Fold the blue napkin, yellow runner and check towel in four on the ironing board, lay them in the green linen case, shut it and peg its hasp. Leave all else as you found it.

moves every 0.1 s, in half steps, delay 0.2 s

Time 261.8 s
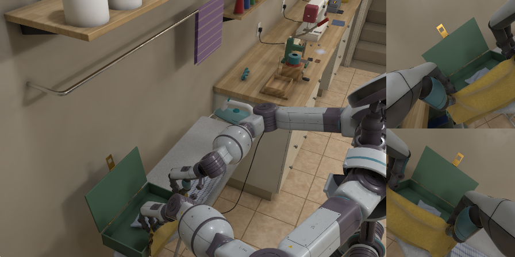C536 R488792540486599507413485546000t520542652i526562654m505558653e591744615 L465792493486599507587515454000t522453653i535438655m506439655e551705382

R458540523503498509500 L458538523503500509500e470512537
R458536523503500509500 L457534525503500509500e473514534
R460536521503500509500 L460536521505498510500e476520532
R463538520504500507500 L463538518504498507500
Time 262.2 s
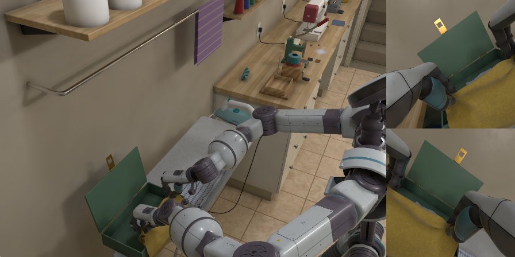C536 R478800545481598510413478545000t520542652i526562654m505558653e591747612 L455800498481598510586521454000t522453653i535438655m506439655e545707390

R463532518503500509500 L464532516503500509500
R466530517503500509500e497510489 L466530517505500510500
R468534517503500509500e497510489 L468534517506500508500
R467530519503500509500e498510487 L468532517504500507500
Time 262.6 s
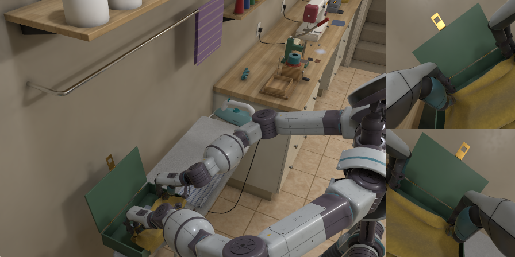C536 R471806549477596513415473545000t520542652i526562654m505558653e591750609 L448806502477597512585526455000t522453653i535438655m506438655e540711397

R470530516502500507500e498512485 L468530516504500507500
R475532513502500507500 L475532515504500507500
R478534510503500505500 L478532510502500507500
R481530509503500505500 L481528509502500507500
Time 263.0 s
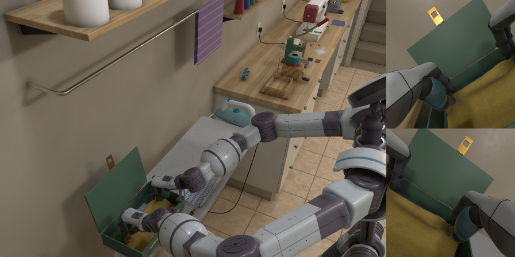C536 R463813553471594516417467544000t520542652i526562654m505558653e590752606 L440813506471594515584533456000t522453653i535438655m506438655e537718402

R485522508 L484522506
R491520508501500504500 L490522505501500502500t503475490
R495508503t503516495i503490496m501501499 L494510505t502484494i494511495m500503497
Rt502503499i503505500m501512501 Lt500499498i495495499m500490500
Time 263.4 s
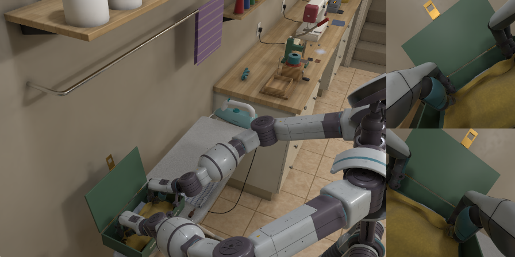C536 R459819555468593517417464543000t520542652i526562654m505558653e590755603 L436820508468593517582536456000t522453653i535438655m506438655e535724406

R500500500t501494501i502516501m500521501 Lt500511500i496485500m500486499
Rt500491501i502518500m500519501 Lt501513501i498484501m500487500
Ri502515500 Lt501513501i498485499m500488500
Ri501506499m500503500 Lt500505500i499494499m500494500
